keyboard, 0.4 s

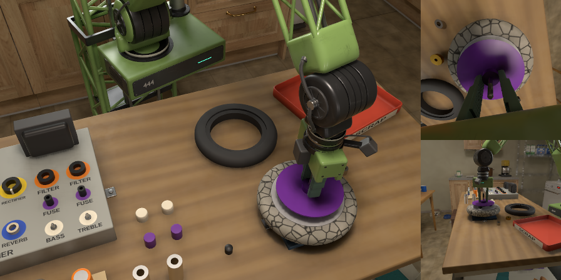R 198 680 513, 0 100 0, 16 0 -99, 30. Base. Camera 769, 0 73 68, 100 0 0

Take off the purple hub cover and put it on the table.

> r20 x30
